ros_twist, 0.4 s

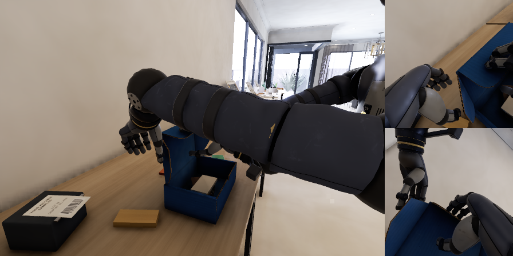R 612 140 1046, 93 -9 -36, 36 -3 93, 59, tips 15 11 124, 22 84 124, 4 85 123, -12 81 122, -28 77 110. L 684 222 1035, -4 -31 -95, -84 53 -13, 54, tips 15 -13 124, 21 -81 126, 4 -81 125, -13 -82 121, -27 -84 109. Base. Camera 456 640 1228, 27 -93 -26, -96 -28 0

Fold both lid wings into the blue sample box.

right_twist: {linear: {x: -0.055, y: 0.015, z: 0.089}, angular: {x: -0.01, y: -0.14, z: -0.08}}
right_gripper: {position: 0.055}
right_thumb: {thumb_x: 0.001, thumb_y: 0.003, thumb_z: 0.001}
right_index: {index_x: 0.000, index_y: -0.024, index_z: 0.007}
right_middle: {middle_x: -0.003, middle_y: -0.023, middle_z: 0.006}
right_ring: {ring_x: 0.001, ring_y: 0.013, ring_z: -0.003}
right_little: {little_x: 0.002, little_y: 0.013, little_z: -0.002}
left_twist: {linear: {x: 0.000, y: 0.000, z: 0.000}, angular: {x: 0.00, y: 0.00, z: 0.00}}
left_gripper: {position: 0.053}
left_thumb: {thumb_x: 0.000, thumb_y: 0.000, thumb_z: 0.000}
left_index: {index_x: 0.000, index_y: 0.000, index_z: 0.000}
left_middle: {middle_x: 0.000, middle_y: 0.000, middle_z: 0.000}
left_ring: {ring_x: 0.000, ring_y: 0.000, ring_z: 0.000}
left_little: {little_x: 0.000, little_y: 0.000, little_z: 0.000}
cmd_vel: {linear: {x: 0.000, y: 0.000}, angular: {z: 0.000}}
